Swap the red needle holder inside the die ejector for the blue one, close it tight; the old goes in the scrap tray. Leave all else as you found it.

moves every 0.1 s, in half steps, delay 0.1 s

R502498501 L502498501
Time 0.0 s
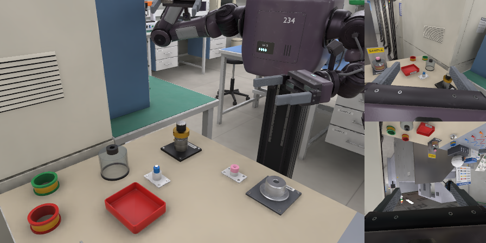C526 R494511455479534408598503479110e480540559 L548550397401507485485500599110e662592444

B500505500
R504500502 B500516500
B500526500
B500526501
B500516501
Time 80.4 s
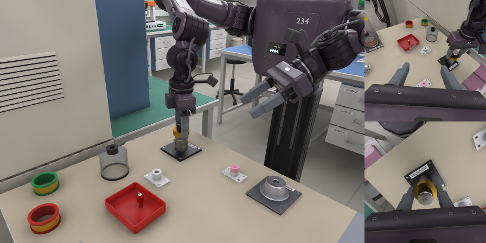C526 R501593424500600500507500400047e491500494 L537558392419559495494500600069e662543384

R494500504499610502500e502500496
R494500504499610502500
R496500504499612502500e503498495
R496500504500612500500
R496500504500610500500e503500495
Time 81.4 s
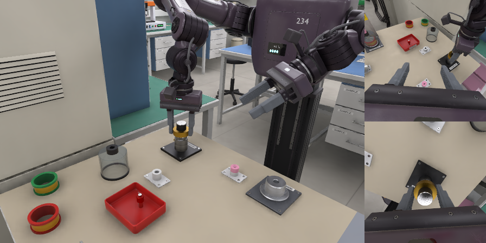C526 R500593423500600500415500552047e491501495 L537558391419559495494500600069e662543384

R499500506500602500500e498514495
R499500506500564500500
R499500506500524500500
hold
hold
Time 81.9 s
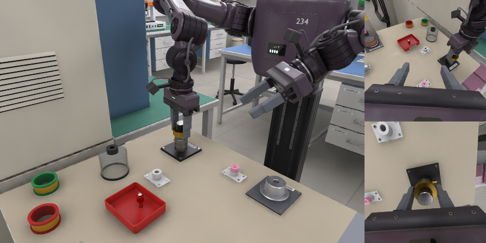C526 R500593424500600500441500581047e490503495 L537558392419559495494500600069e662543384

R502500505500500500510
hold
hold
R500500504
R499498502500492500500
R501498503500452500500
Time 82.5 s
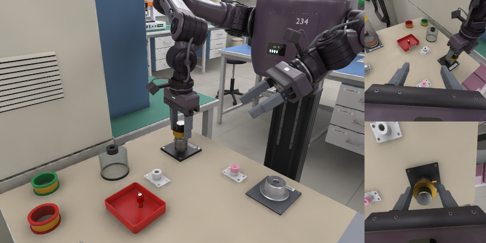C526 R500593424500600500436500577057e490503495 L537558392419559495494500600069e662543384

R501498503500412500500e509484491
R501498503500394500500
R501498503500392500500e513476491
R501500503500392500500
R502498501500390500500
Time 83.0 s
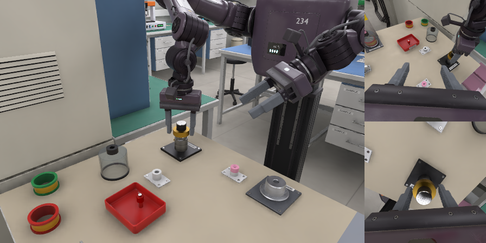C526 R500593424500600500400500498057e492497494 L537558392419559495494500600069e662543384

R502498501500390500500e516476490
R499498502500390500500e511484492
R500498504500390500500
R501500503500392500500e503500495
R501500503499392502500
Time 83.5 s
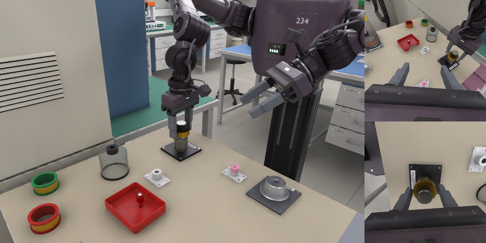C526 R500593424500600500452500412057e495494493 L537558392419559495494500600069e662543384

R501500503500390500500e499508497
R501498503500390500500
R499498502500392500500e500504496
R501498503500392500500
R501500503500392500500e499504497
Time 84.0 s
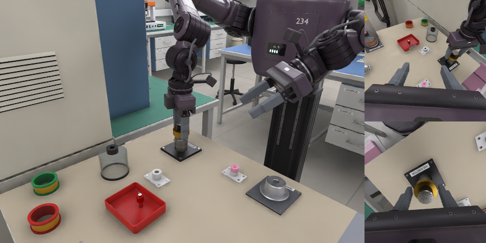C526 R500593424500600500551500414057e495493493 L537558392419559495494500600069e662543384

R501498503500390500500
R501498503500390500500e502502496
R501498503500390500500e497508496
R501500503500392500500
R499500502500392500500e499506497
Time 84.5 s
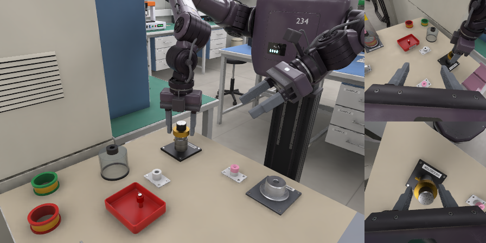C526 R500593424499600500599501511057e495493493 L537558392419559495494500600069e662543384

R501498503500390500500
R501498503500392500500e500504496
R501498503500390500500
R499500502501390498500e500504496
R502498501500390500500
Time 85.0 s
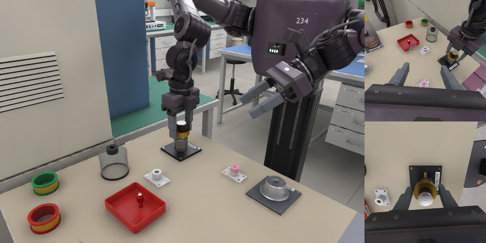C526 R500593424500600500549500587057e495493493 L537558392419559495494500600069e662543384

R501500503500392500500
R501498503500398500500
R501498503500438500500
R499498502500478500500
hold
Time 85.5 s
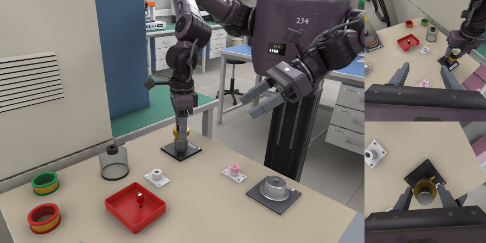C526 R500593424500600500482500598057e497489492 L537558392419559495494500600069e662543384

R501498503500502500478
hold
R501498503500500500500
hold
hold
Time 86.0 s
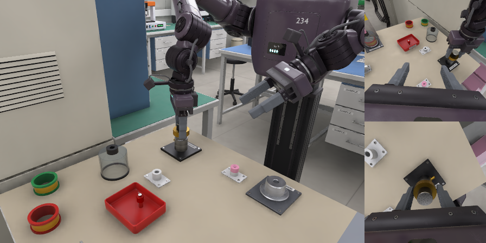C526 R500593424500600500482500598047e497489492 L537558392419559495494500600069e662543384

hold
R500500504500508500500
R500500504500546500500
R501500503500588500500
R501500503500606500500
R501500503500610500500
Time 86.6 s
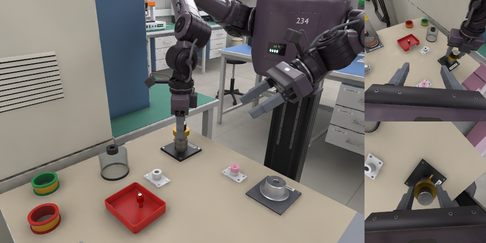C526 R500593424500600500527500596047e495493493 L537558392419559495494500600069e662543384

R501500503500610500500
R499500502500610500500
R499500502500610500500
R499500502499610502500e494520499
R499500502499608502500
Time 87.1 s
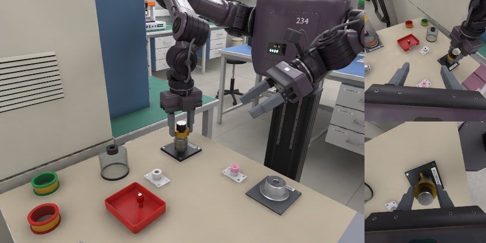C526 R500593424500600500599500515047e491500494 L537558392419559495494500600069e662543384

R497500501499610502500e499506497
R497500501499610502500e503498495
R497500501499610502500e504496496
R497500501499610502500e502500496
R497500501499610502500e503500495
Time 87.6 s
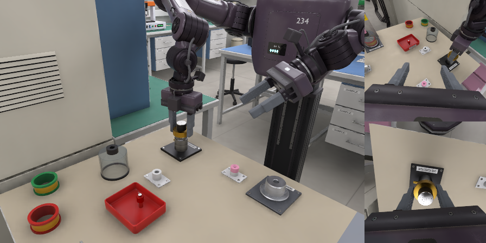C526 R501593424500600500570500429047e491501494 L537558392419559495494500600069e662543384

R496500503499610502500
R496500503499610502500e503500495
R496500503500610500500
R496500503500610500500e504498493
R496500504502610501500e504500493
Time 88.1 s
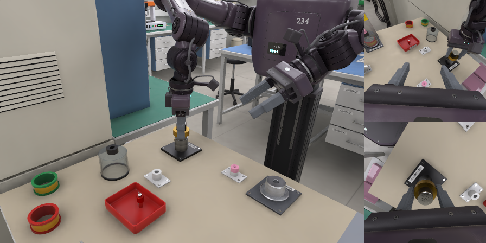C526 R501593424501600500474500403047e491501495 L537558392419559495494500600069e662543384

R496500504502610501500e505496494
R496500504502610501500
R496500504502610501500e503500495
R497500505500610500500e503498495
R497500505500608500500e503498495
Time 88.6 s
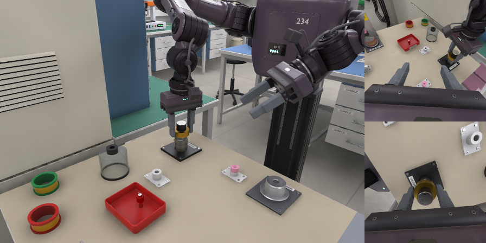C526 R500593423500600500403500474047e491501494 L537558391419559495494500600069e662543384

R497500505500610500500e503502495
R497500505500610500500
R499500506500610500500
R499500506500602500500e495518497
R499500506500562500500
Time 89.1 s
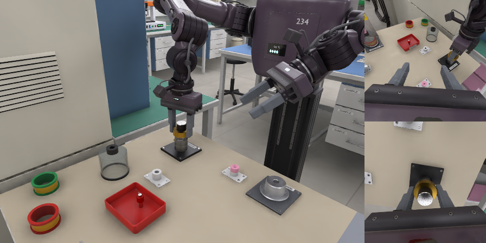C526 R500593424500600500428500570047e490504495 L537558391419559495494500600069e662543384

R500500504500522500500
hold
hold
R500500504500498500510
hold
hold
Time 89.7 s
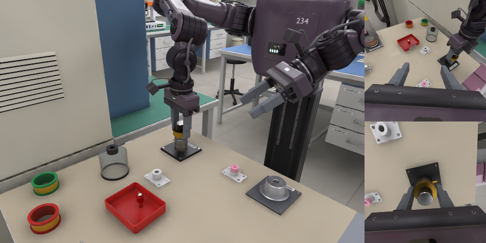C526 R500593424500600500443500582048e490505495 L537558392419559495494500600069e662543384

R500500504500500500500
R501500503500492500500
R501498503500454500500
R502498501500412500500
R502498501500394500500e511478492
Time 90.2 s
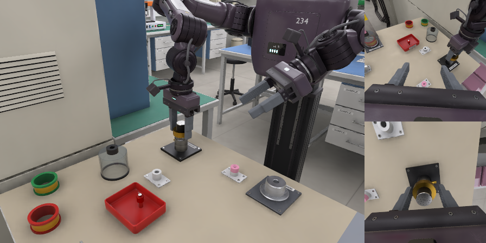C526 R500593424500600500418500558057e490503495 L537558392419559495494500600069e662543384

R501500503500390500500
R501498503500390500500
R501498503500390500500e512478493
R499498502500392500500
R499498502500392500500e516476490
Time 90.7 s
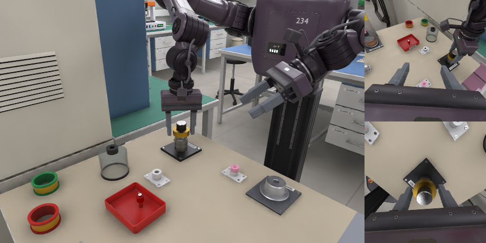C526 R500593424500600500405500468057e493497494 L537558392419559495494500600069e662543384

R501498503500392500500
R501498503500390500500e507492495
R501500503500390500500e500506496
R501500503500390500500
R501498503500392500500e502500496
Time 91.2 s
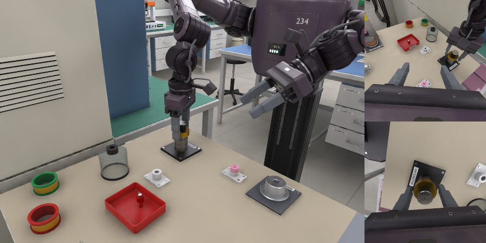C526 R500593424500600500490500400057e495494493 L537558392419559495494500600069e662543384

R501498503500392500500
R501500503500392500500e499504497
R502498501500390500500e497508496
R499498502500390500500e497508496
R501500503500390500500
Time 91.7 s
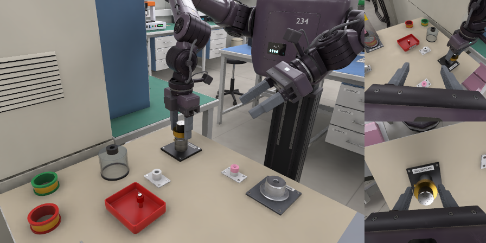C526 R500593424500600500581501441057e494494493 L537558392419559495494500600069e662543384

R501500503500392500500e502502496
R501498503500392500500e499508497
R501498503500390500500
R501498503500390500500e502500496
R501498503500392500500
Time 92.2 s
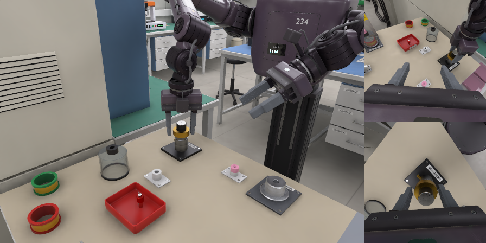C526 R500593424499600500595501531057e495493493 L537558392419559495494500600069e662543384

R499500502501392498500e499504497
R499498502500390500500e498508495
R499500502500390500500e497508496
R501498503500390500500
R501498503500398500500
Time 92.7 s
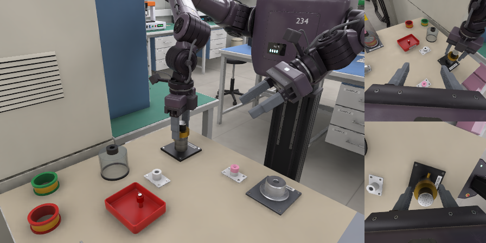C526 R500593424500600500522500598057e495493493 L537558392419559495494500600069e662543384

R501498503500436500500
hold
R501500503
R501498503500500500478
R501498503
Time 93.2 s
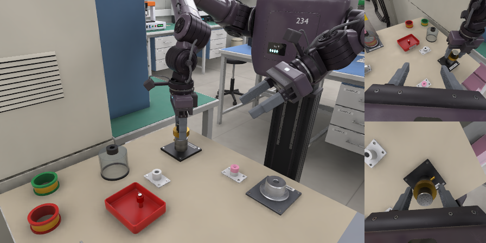C526 R500593424500600500483500599057e496491493 L537558392419559495494500600069e662543384

hold
hold
hold
hold
R500500504500508500500
R500500504500548500500
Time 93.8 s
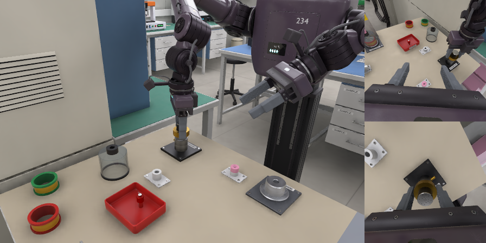C526 R500593424500600500485500599047e496491493 L537558392419559495494500600069e662543384

R500500504500588500500
R501500503500606500500
R501500503500610500500
R501500503500610500500
R499500502500608500500
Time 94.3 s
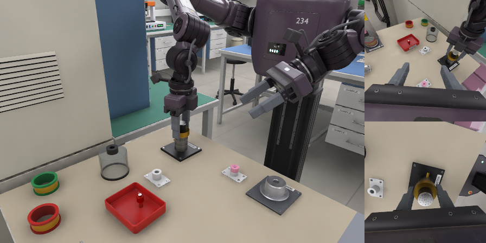C526 R500593424500600500572500569047e492498494 L537558392419559495494500600069e662543384

R499500502500608500500
R499500502500610500500e496516498
R499500502500610500500e502502496
R499500502500610500500e502500496
R497500501499610502500e503498495
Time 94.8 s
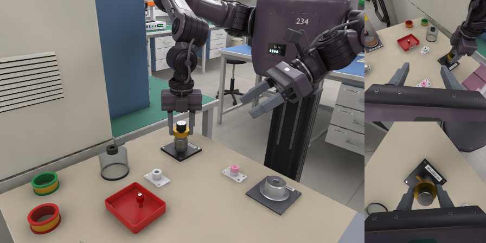C526 R500593424500600500599500483047e491501494 L537558392419559495494500600069e662543384

R497500501499610502500e502500496
R497500501499610502500e503500495
R496500503499610502500
R496500503499610502500e502500496
R496500503500610500500
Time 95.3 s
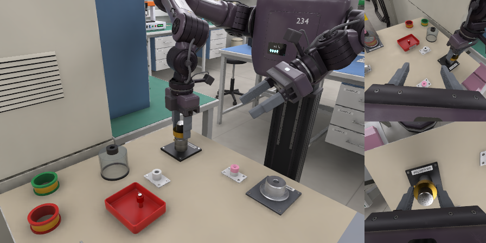C526 R501593424500600500525500403047e491502494 L537558392419559495494500600069e662543384

R496500503500610500500e504496496
R496500503500610500500
R496500503499610502500e503498495
R496500504499610502500e503498495
R496500504500610500500e503500495
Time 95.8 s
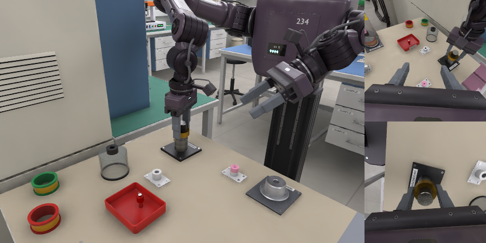C526 R501593424500600500437500423047e491501494 L537558392419559495494500600069e662543384

R496500504500610500500e503502495
R497500505500610500500e503500495
R497500505500610500500e501504494
R497500505500610500500e504500493
R497500505500608500500e504500493
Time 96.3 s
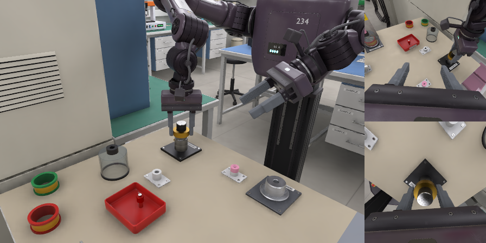C526 R500593424500600500401500516047e491501494 L537558391419559495494500600069e662543384

R499500506500610500500
R499500506500602500500
R499500506500562500500e500508496
R500500504500522500500
R500500504500504500500
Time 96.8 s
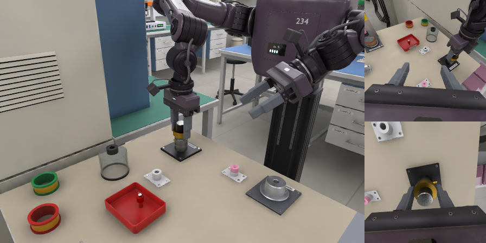C526 R500593424500600500443500582047e490503495 L537558392419559495494500600069e662543384

hold
R500500504500500500510
hold
hold
hold
hold
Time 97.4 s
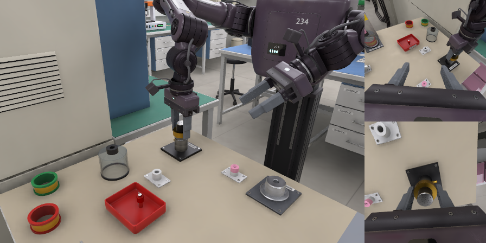C526 R500594424500600500444500583057e490503495 L537558392419559495494500600069e662543384

R501498503500498500500
R501498503500490500500
R502498501500454500500
R502498501500414500500
R501498503500394500500
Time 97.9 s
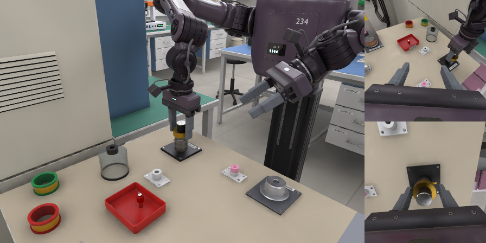C526 R500594424500600500414500550057e491502494 L537558392419559495494500600069e662543384

R501500503500390500500e512476493
R501500503500390500500
R501498503500392500500
R501498503500392500500e513478491
R499498502500392500500
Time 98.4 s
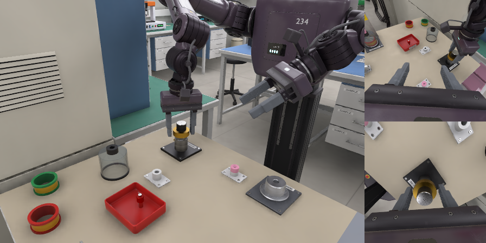C526 R500594424500600500408500460057e494496493 L537558392419559495494500600069e662543384

R499498502500390500500e508492493
R501500503500390500500e500504496
R501500503500392500500
R501498503500392500500e502502496
R501498503500392500500
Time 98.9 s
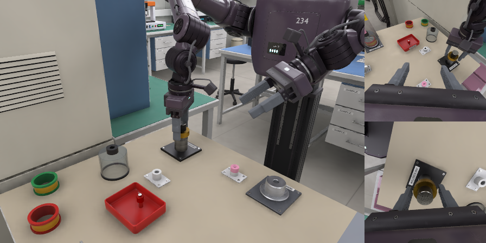C526 R500594424500600500488500401057e495494493 L537558392419559495494500600069e662543384

R501500503500392500500e499506497
R502498501498390499500e497506496
R499498502500390500500e499504497
R500498504500392500500
R501500503500392500500e502502496
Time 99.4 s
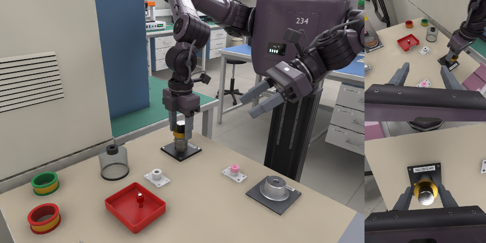C526 R500594424500600500579500439057e495493493 L537558392419559495494500600069e662543384

R502498501500392500500e497510496
R501500503500390500500
R501500503500390500500e502500496
R501498503500392500500
R499498502500392500500e499506497
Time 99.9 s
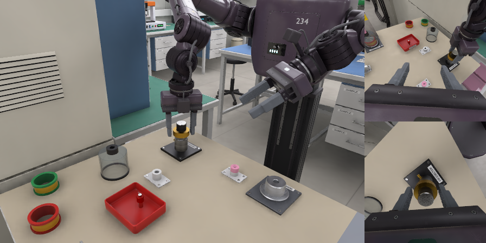C526 R500594424500600500593500537057e495493493 L537558392419559495494500600069e662543384

R501498503500390500500e496508498
R501500503500392500500e499504497
R501500503500392500500
R501498503501390498500
R499496502500398500500
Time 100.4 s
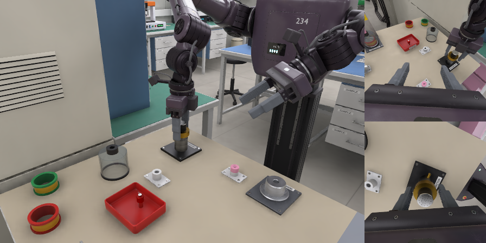C526 R500594424500600500515500599057e496492493 L537558392419559495494500600069e662543384

R501498503500438500500
R501498503500478500500
hold
R499500502500502500478
R501500503500502500500
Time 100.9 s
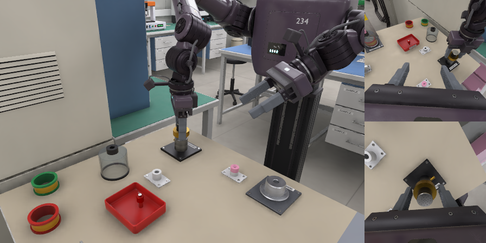C526 R500594424500600500487500599057e497490492 L537558392419559495494500600069e662543384

hold
hold
hold
hold
R500498504500506500500
R500498504500538500500
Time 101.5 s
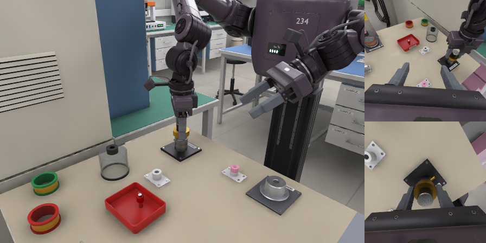C526 R500594424500600500488500599047e497490492 L537558392419559495494500600069e662543384

R501498503500572500500
R501498503500586500500
R501498503500588500500
R501498503500588500500
R499498502500590500500
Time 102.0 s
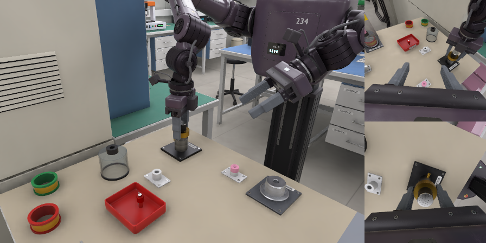C526 R500594424500600500561500579047e494496493 L537558392419559495494500600069e662543384

R499498502500590500500
R499498502500588500500
R499498502500588500500
R499498502500586500500
R499498502500576500500
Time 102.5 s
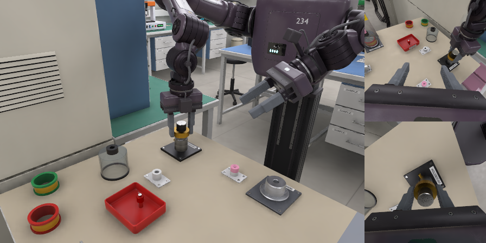C526 R500594424500600500599500516047e491502494 L537558392419559495494500600069e662543384

R497498501499564502500e503500495
R497498501499558502500e507488495
R499498502500556500500
R497498501500556500500
R498498504499560502500e499506497
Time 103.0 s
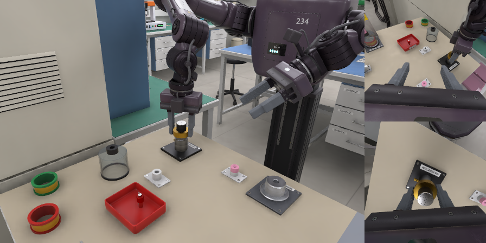C526 R500594424500600500590500456048e491502494 L537558392419559495494500600069e662543384

R500498504499560502500e504494497
R500498504500554500500
R500500504500534500500
hold
hold
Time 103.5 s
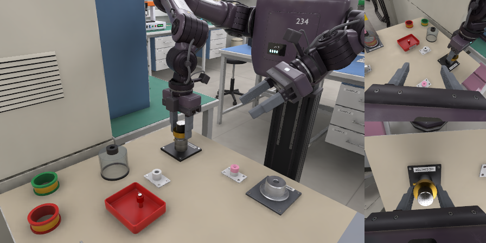C526 R500594424500600500569500427048e491502494 L537558392419559495494500600069e662543384

R498500504500502500522
hold
hold
R500500504500502500500
R503498504
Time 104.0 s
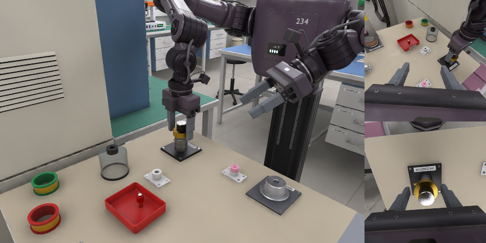C526 R500594424500600500568500426070e491502495 L537558392419559495494500600069e662543384

hold
R502496501
R502486501
R501470503e508480497
R501454503e516460499
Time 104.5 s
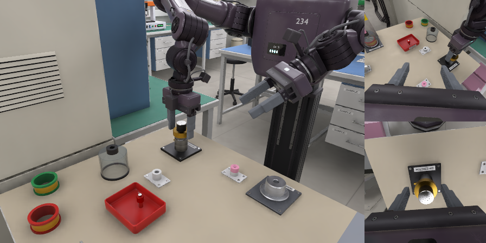C526 R500591424500600500568500426070e491500495 L537558392419559495494500600069e662543384

R501442503e516456504
R500430509494500504500e507460521
R498422517488500507500e504454546
R498424530479500512500e499452573
R497432541473500514500e491468591
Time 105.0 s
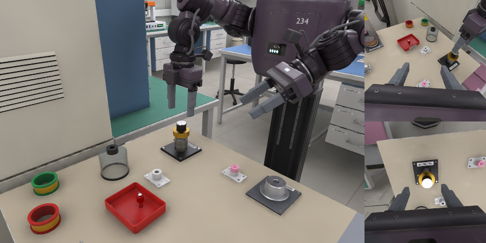C526 R500570428493599488568496427070e493487506 L537558392419559495494500600069e662543384

R497454541477500511500
R499476533483500507500
R501492516491500505500
hold
hold
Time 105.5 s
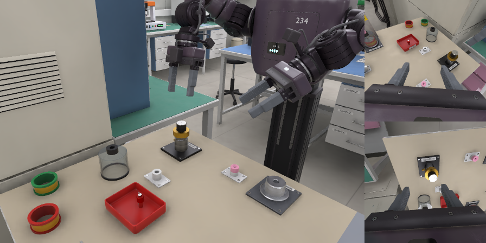C526 R499566434488596477568491427070e491486521 L537558392419559495494500600069e662543384

R502498501
hold
hold
hold
hold
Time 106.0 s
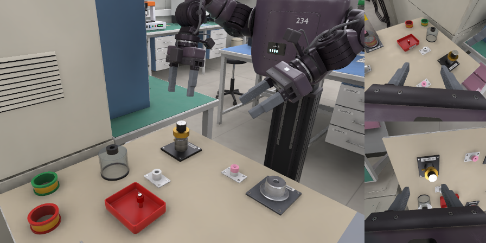C526 R499565434488597477568491427070e491486521 L537558392419559495494500600069e662543384

hold
hold
hold
hold
hold
